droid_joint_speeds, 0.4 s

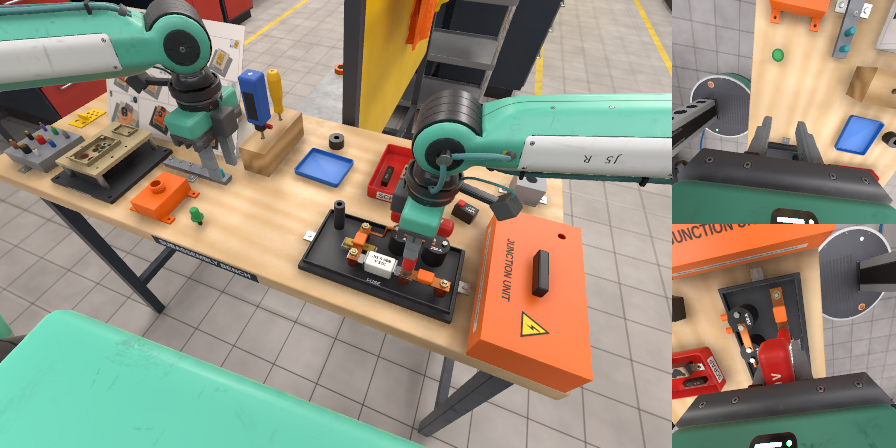R joints 102 19 -100 113 -82 80 7, 458 8 122, 0 0 -100, -100 7 0, 21. L joints 123 68 -119 119 102 -86 -47, 483 355 170, -1 0 -100, 100 -7 0, 34. Torso joints 657. Base. Camera 129 27 543, 60 21 -77, 32 -95 0

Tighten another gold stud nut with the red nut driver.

[0.10, -0.02, -0.11, -0.01, 0.06, -0.09, 2.12, 1.00, 0.00, 0.00, 0.00, 0.00, 0.00, 0.00, 0.00, 0.69, -0.001, 0.000, 0.000, 0.000]
